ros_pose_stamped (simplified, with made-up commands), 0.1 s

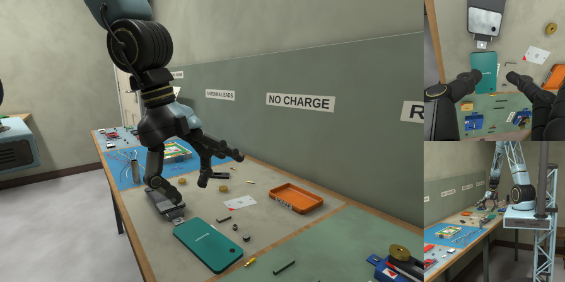R 383 -398 99, 18 -13 -97, 98 -8 19, 43, tips 0 -34 176, 30 123 158, 0 32 178, -30 125 156. Camera 137 -743 316, 65 71 -28, 73 -68 -4
pose: {position: {x: 0.3829, y: -0.3979, z: 0.0989}, orientation: {x: 0.735, y: 0.669, z: 0.023, w: 0.110}}
gripper: {position: 0.0432}
thumb: {thumb_x: 0.0000, thumb_y: -0.0345, thumb_z: 0.1761}
index: {index_x: 0.0303, index_y: 0.1234, index_z: 0.1582}
middle: {middle_x: 0.0000, middle_y: 0.0320, middle_z: 0.1782}
ring: {ring_x: -0.0303, ring_y: 0.1253, ring_z: 0.1562}

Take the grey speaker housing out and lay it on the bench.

pose: {position: {x: 0.3894, y: -0.3479, z: 0.1100}, orientation: {x: 0.742, y: 0.653, z: 0.023, w: 0.148}}
gripper: {position: 0.0438}
thumb: {thumb_x: 0.0000, thumb_y: -0.0351, thumb_z: 0.1764}
index: {index_x: 0.0303, index_y: 0.1250, index_z: 0.1573}
middle: {middle_x: 0.0000, middle_y: 0.0322, middle_z: 0.1784}
ring: {ring_x: -0.0303, ring_y: 0.1252, ring_z: 0.1565}
